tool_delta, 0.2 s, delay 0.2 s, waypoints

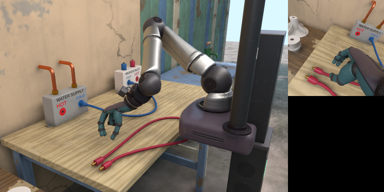R -128 427 781, -22 94 -27, -83 -4 56, 28, tips 15 25 124, 23 68 125, 6 69 125, -10 40 66, -21 39 59. Base. Camera 521, 0 34 94, 100 0 0

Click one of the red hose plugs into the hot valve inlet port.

R510496536500499501501t500500500i501500500m500500500r500500499l499500500 B500500500
